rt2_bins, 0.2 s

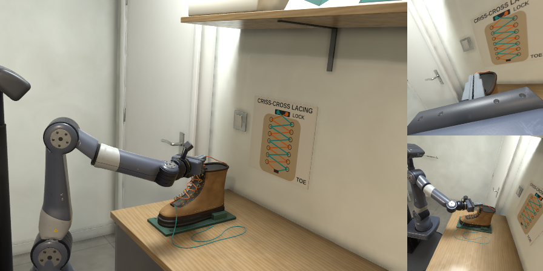R 589 -31 255, 91 42 2, 42 -91 -1, 1. Base. Camera -205 -1167 642, 56 80 -21, 83 -56 6

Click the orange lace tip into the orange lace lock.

0 128 128 130 128 128 128 255 128 128 128
